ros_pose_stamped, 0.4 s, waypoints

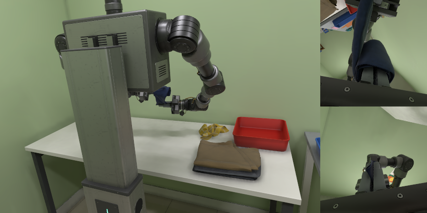R 510 47 231, -23 97 5, -71 -13 -69, 3. L 457 16 331, 22 -97 -5, 72 13 68, 4. Base. Camera -715 -499 636, 87 39 -30, 39 -92 -8
right_pose: {position: {x: 0.5098, y: 0.0474, z: 0.2312}, orientation: {x: -0.659, y: 0.198, z: 0.360, w: 0.630}}
right_gripper: {position: 0.0028}
left_pose: {position: {x: 0.4571, y: 0.0159, z: 0.3310}, orientation: {x: 0.629, y: 0.360, z: -0.203, w: 0.658}}
left_gripper: {position: 0.0040}
base: {forward: 0.0000, left: 0.0000, turn_left: 0.000}

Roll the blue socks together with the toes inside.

right_pose: {position: {x: 0.5326, y: 0.0477, z: 0.2576}, orientation: {x: -0.682, y: 0.092, z: 0.255, w: 0.679}}
right_gripper: {position: 0.0000}
left_pose: {position: {x: 0.4571, y: 0.0158, z: 0.3302}, orientation: {x: 0.641, y: 0.339, z: -0.176, w: 0.665}}
left_gripper: {position: 0.0000}
base: {forward: -0.0003, left: 0.0000, turn_left: 0.000}
